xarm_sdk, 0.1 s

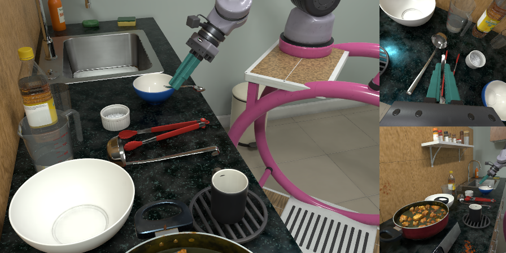R 433 417 198, 38 54 -75, 87 -48 10, 7. Camera -32 1160 640, 41 -73 -55, -87 -49 0
arm.set_servo_cartesian([433.0, 416.5, 197.9, 172.6, -40.9, 65.7])
arm.set_gripper_position(76)

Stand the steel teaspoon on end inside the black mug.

arm.set_servo_cartesian([397.6, 453.0, 215.1, 170.5, -49.3, 62.7])
arm.set_gripper_position(0)
